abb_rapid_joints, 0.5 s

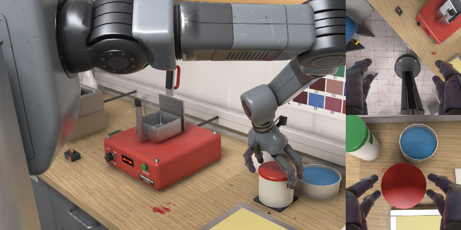R joints 39 89 -72 94 -115 47 -26, 506 -580 106, 24 -24 -94, -71 -71 0, 122, tips 23 -71 176, 22 70 176, -22 70 176, -22 -70 176. L joints 99 49 -84 105 -80 101 -32, 515 107 493, 0 0 -100, 0 -100 0, 151, tips 22 88 176, 22 -88 176, -22 -88 176, -22 88 176. Torso joints 838. Camera -635 -365 759, 93 7 -37, 5 -100 -6
T_ROB_R: MoveAbsJ [39.4,88.7,-71.8,94.1,-115.1,46.8,-25.5], vmax, fine, tool0;
T_ROB_R: g_MoveTo 121.5;
T_ROB_R: Set_thumb [22.5,-70.8,175.9];
T_ROB_R: Set_index [22.1,69.9,176.2];
T_ROB_R: Set_middle [-22.1,69.9,176.1];
T_ROB_R: Set_ring [-22.1,-70.0,175.8];
T_ROB_L: MoveAbsJ [99.4,48.7,-84.1,105.1,-80.5,100.8,-32.4], vmax, fine, tool0;
T_ROB_L: g_MoveTo 151.3;
T_ROB_L: Set_thumb [22.1,87.6,175.9];
T_ROB_L: Set_index [22.1,-87.6,175.9];
T_ROB_L: Set_middle [-22.1,-87.6,175.9];
T_ROB_L: Set_ring [-22.1,87.7,175.9];
Set_torso [838.0];

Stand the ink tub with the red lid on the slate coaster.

T_ROB_R: MoveAbsJ [41.8,99.4,-67.5,107.1,-110.5,53.5,-25.1], vmax, fine, tool0;
T_ROB_R: g_MoveTo 122.0;
T_ROB_R: Set_thumb [21.7,-70.6,175.9];
T_ROB_R: Set_index [22.1,70.4,176.1];
T_ROB_R: Set_middle [-22.1,70.3,176.0];
T_ROB_R: Set_ring [-22.1,-70.5,175.8];
